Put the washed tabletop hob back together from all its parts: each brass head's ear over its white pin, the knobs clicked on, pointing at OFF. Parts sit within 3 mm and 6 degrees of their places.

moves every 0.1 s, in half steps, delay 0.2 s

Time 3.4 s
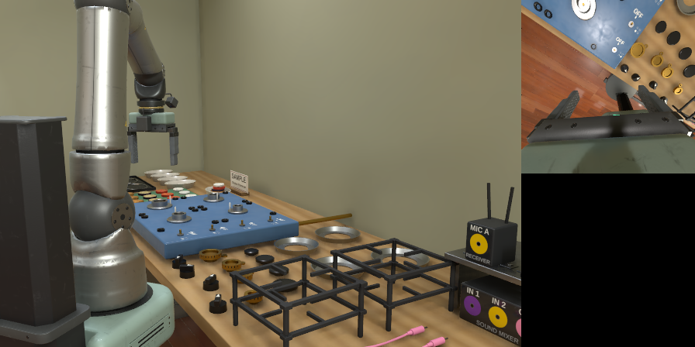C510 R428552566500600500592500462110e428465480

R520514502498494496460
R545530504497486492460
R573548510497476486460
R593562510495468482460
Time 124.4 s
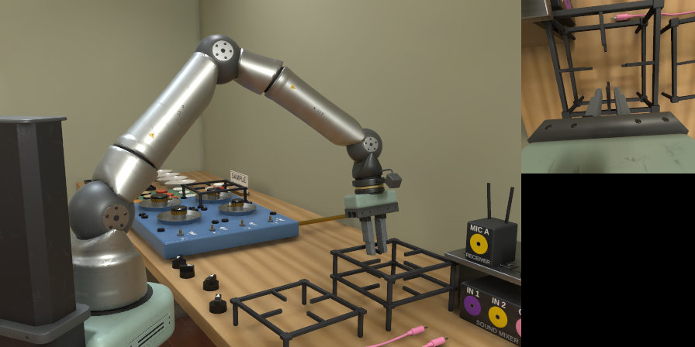C510 R559593505510598481412500453021e476490508

hold
hold
hold
hold
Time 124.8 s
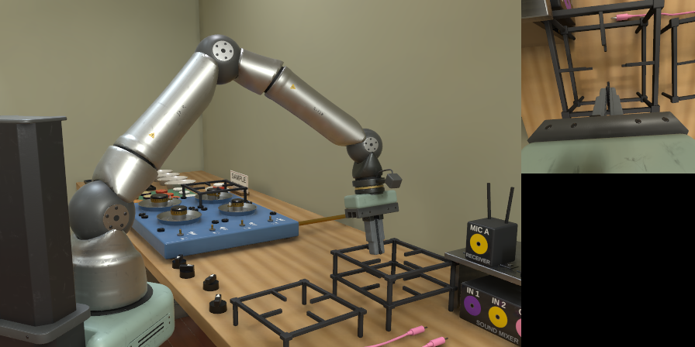C510 R559593505510598481412500453005e476490508

hold
R487496509
R477492518
R479474518
R487458511
R483456517498492498500
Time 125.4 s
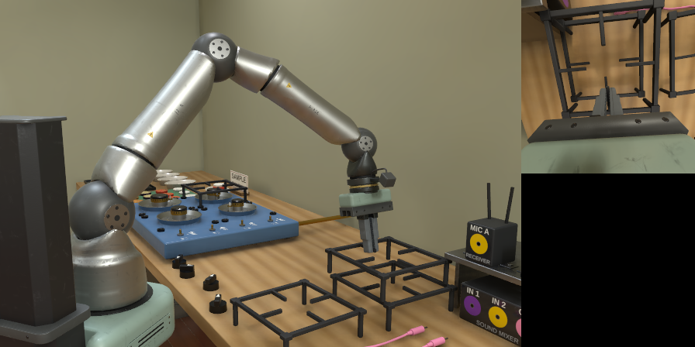C510 R556592507510598482412500453005e474488508

R472462530498482496500
R448472554498466498500
R428482578498452500500
R415486591498444500500
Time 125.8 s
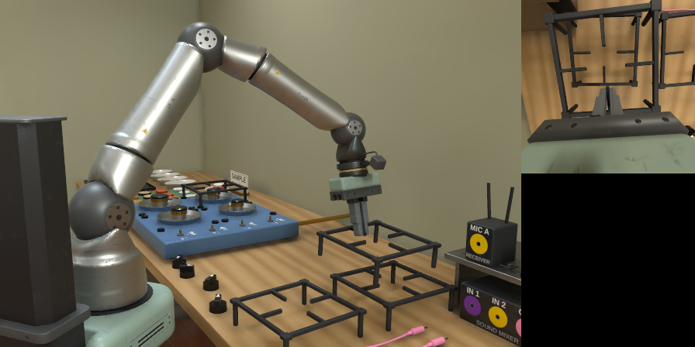C510 R551584513512598483417501444005e468484507

R413488592498444500500
R413490592500444500500
R413490593500442500500
R413490593500444498500
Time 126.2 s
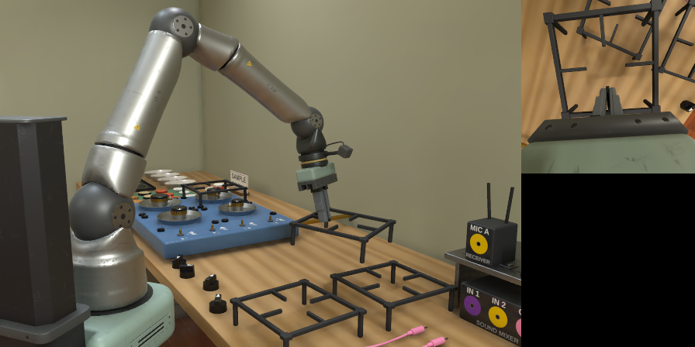C510 R532582533518598489448500414005e455477505

R413488592500444498500
R413488592500444500500
R413490592500444500500
R411490594500444498500
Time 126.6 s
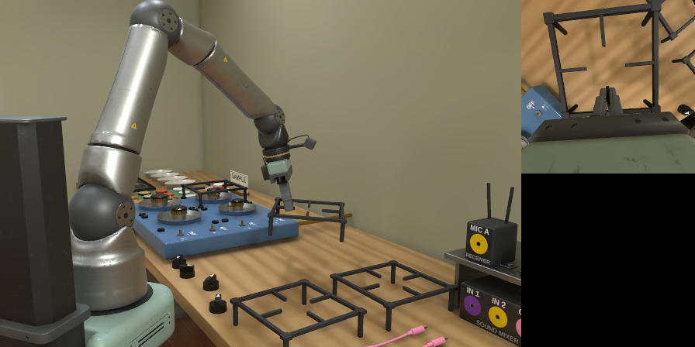C510 R513580554521598499492500400005e445473503

R411488594500444498500
R411488594500444498500
R413490592500444500500
R411490592502444500500
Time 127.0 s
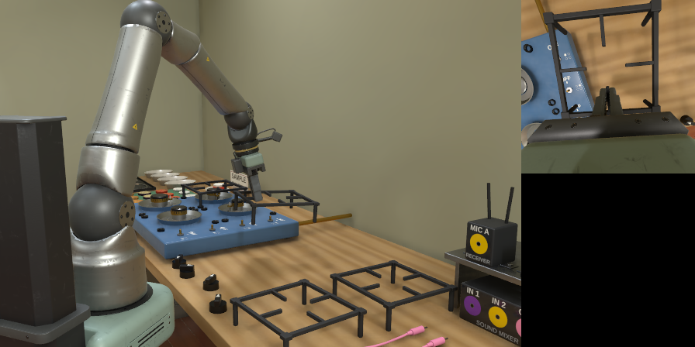C510 R493578575519598507536500407005e441473505

R411488592502444498500
R409488592502444498500
R411488592502444500500
R411488592502444500500
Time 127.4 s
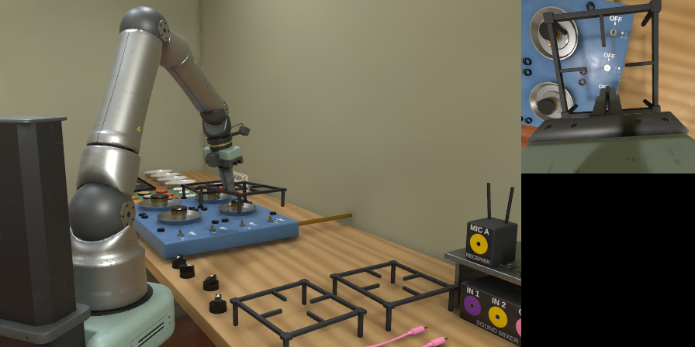C510 R472576596514598515573500431005e438475511

R411488592502444500500
R409490592502444500500
R411490592504444500500
R409488592504444500500
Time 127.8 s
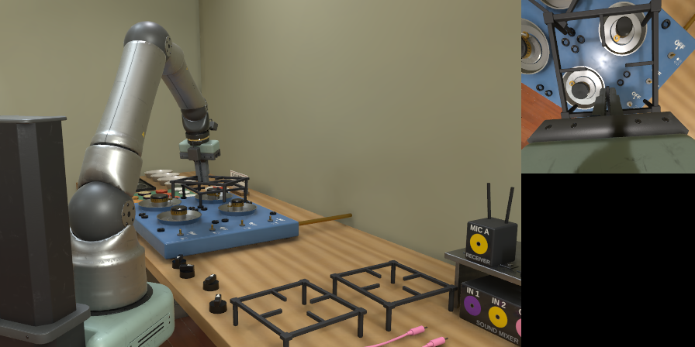C510 R452575616506598519595500470005e438481520

R409488590502444500500
R411490590502444500500
R413498588504446500500
R426530574504454502500
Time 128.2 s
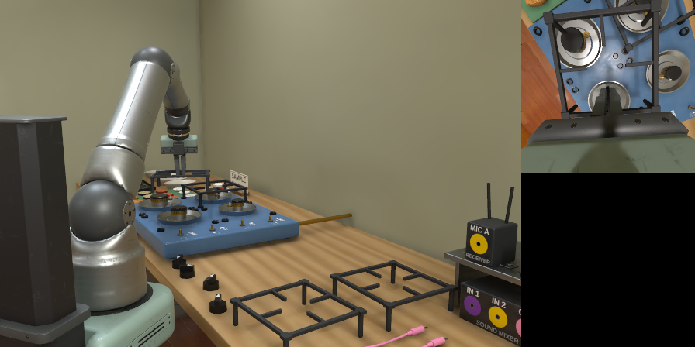C510 R432573636497598519599501515005e436493535

R445564557504466502500
R471570535504480500500
R489556515
R498528502502500502500
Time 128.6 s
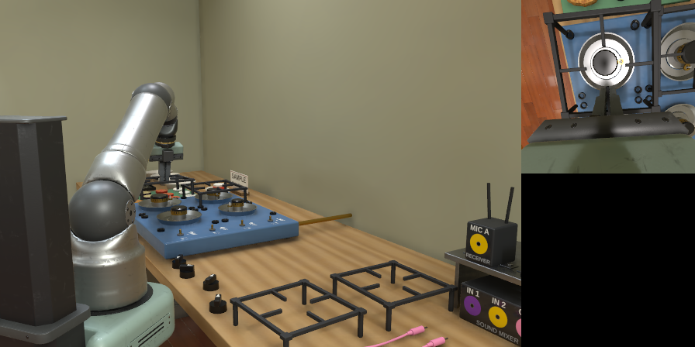C510 R417583651490598517589501546005e432513550

R502508500
hold
hold
hold
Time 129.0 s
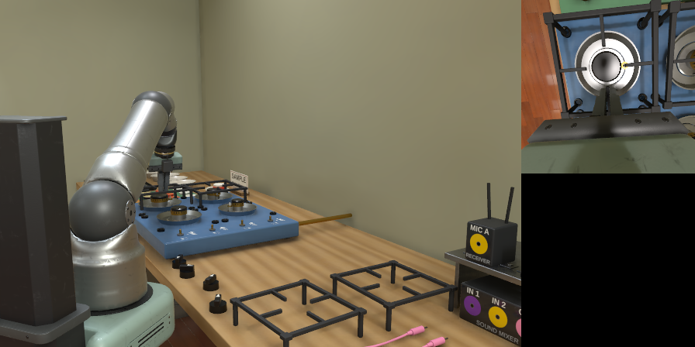C510 R416589652490598518588501547005e431518552

R500496500504500502500
hold
R500502502508500503500
R498510502513498507500
R500510500510500505500
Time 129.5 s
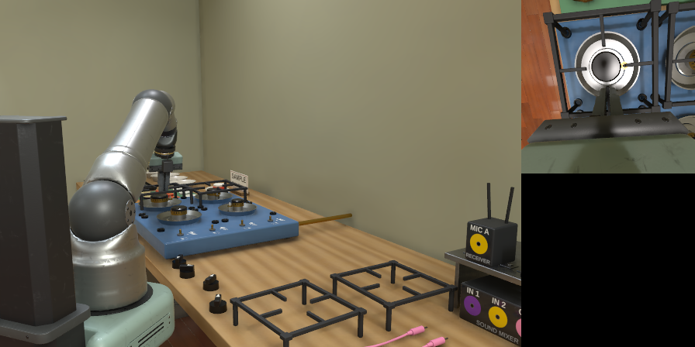C510 R416589652490598519588500547005e432517552

R500508500
R498510500
R500508500
hold
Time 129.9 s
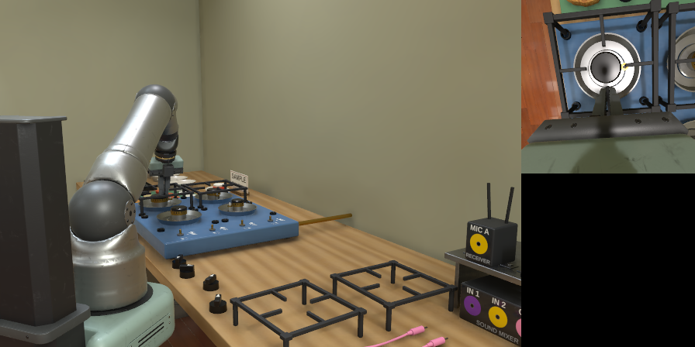C510 R416592652487596524588500547005e434514550

hold
R500502500500500500512
hold
hold
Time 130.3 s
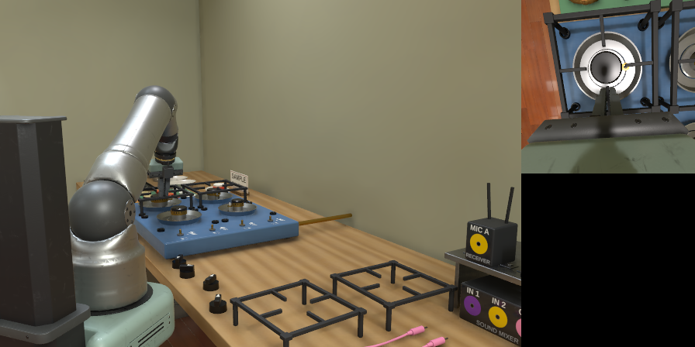C510 R416593652487596524588500547005e434514550

hold
hold
hold
R502482500
R507462491
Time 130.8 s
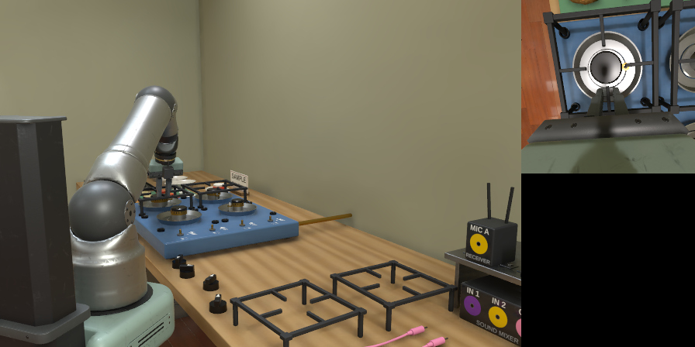C510 R416593652487596524588500547017e434514550

R531462463500510500500
R559474433498520498500
R579486411496524498500
R586496401494526499504
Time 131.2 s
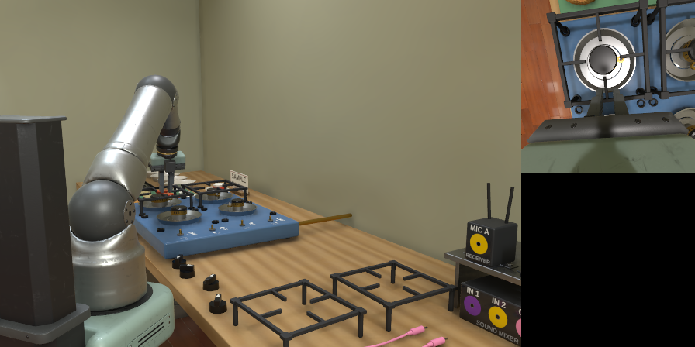C510 R421587646489596525591500542017e435508547

R590502396494528499500
R588504396494530499500
R588506396494530500500
R588508398494528500500
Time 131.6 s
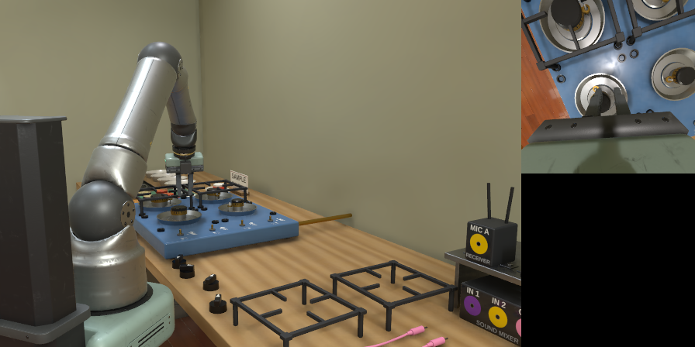C510 R440586624495597523597500523021e442491531

R590508398494528499500
R588506396494528499500
R588506396492528501500
R588506396492528501500
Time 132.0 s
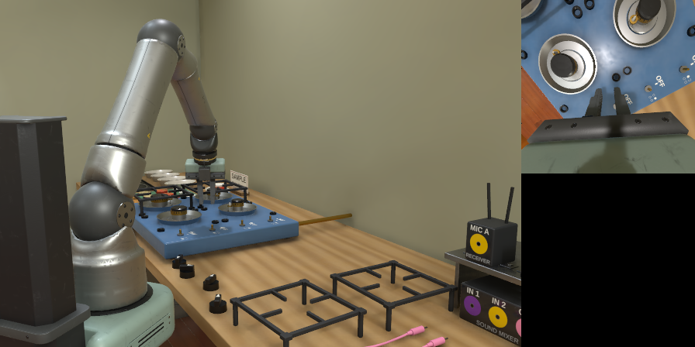C510 R460588601500598520600500500021e445481517

R588506396494528500500
R586506397494528500500
R588506398494530500500
R588506398494528502500
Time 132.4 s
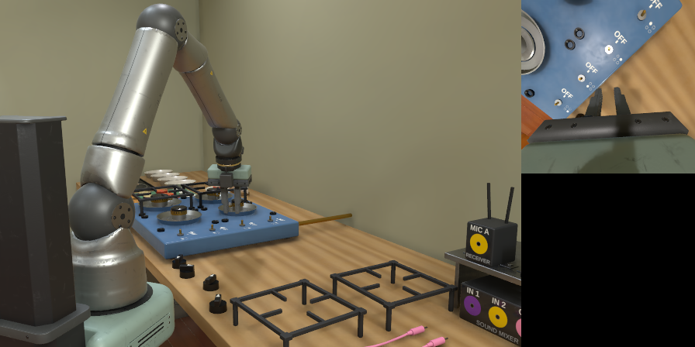C510 R480589578503599515598500478021e448475505

R588504396494528502500
R588506396494528500500
R586506399496528500500
R586506397496530502500
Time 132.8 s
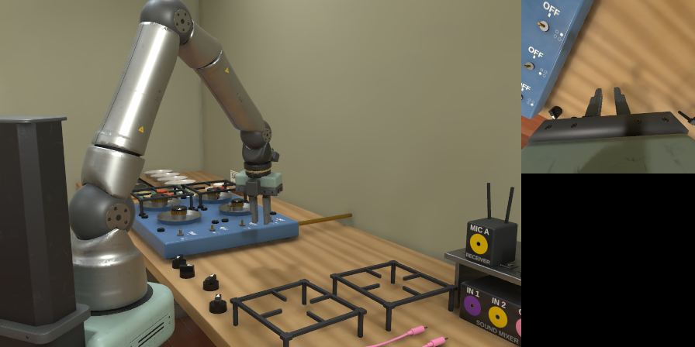C510 R502590552505599510589500455021e453472495

R588506396494528502500e536506473
R586506399494528502500
R586506397496528504500
R586506397496528504500
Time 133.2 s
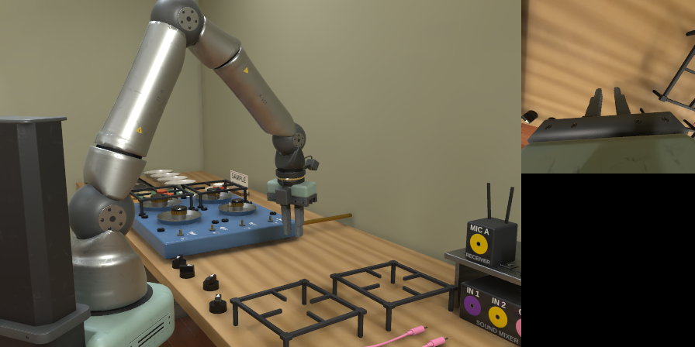C510 R519592532505600506579500438021e458473491

R588508396496530502500
R586510399496530502500
R584514399496528504500
R578520405496526504500
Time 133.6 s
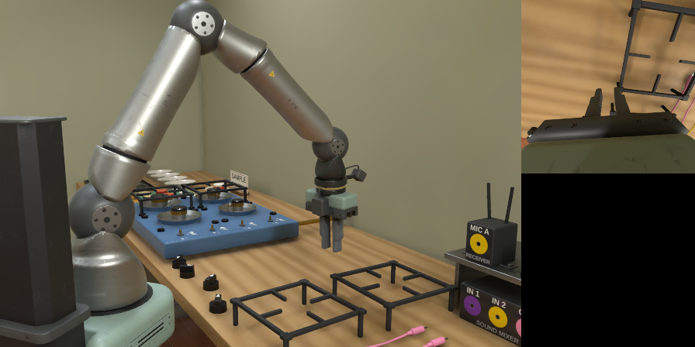C510 R538593508503600503563501422021e468476486

R560530429498520502500
R537534457498512500500
R516522481
hold
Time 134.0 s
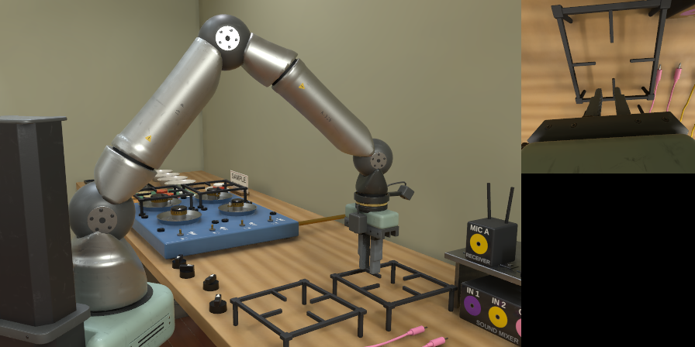C510 R553599490500600501548501412021e481483483

hold
hold
R500500500
hold
